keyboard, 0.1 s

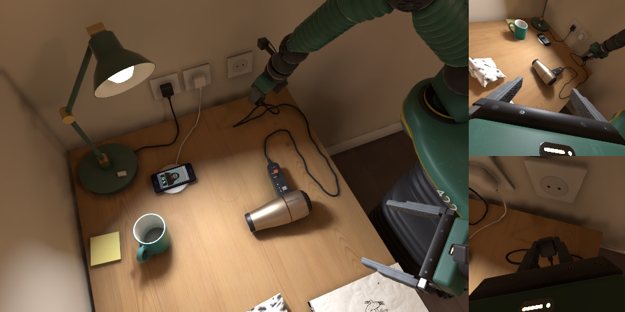R 58 816 707, -30 92 23, 65 2 76, 35. L 269 629 207, -55 68 49, 50 -21 84, 110. Base. Camera 908, -1 86 52, 100 1 0

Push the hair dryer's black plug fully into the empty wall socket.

R> r1 i1 e1 j1 x35
